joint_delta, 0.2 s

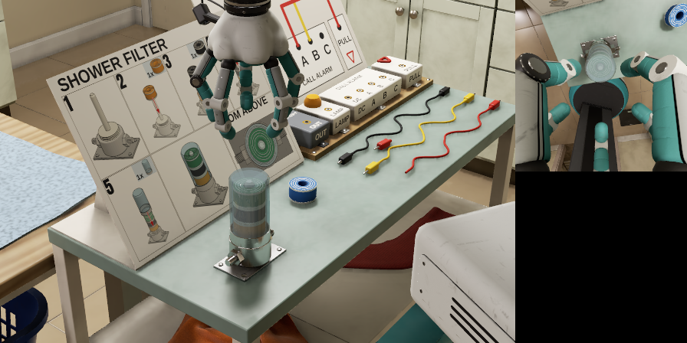R joints -17 39 89 0 52 144, 632 174 235, 0 0 -100, -60 -80 0, 80, tips 0 -48 147, 45 -15 147, 28 39 147, -28 39 146, -46 -15 146. Torso joints 828. Camera -340 563 730, 81 -33 -49, -38 -92 -1

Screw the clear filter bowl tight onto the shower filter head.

done
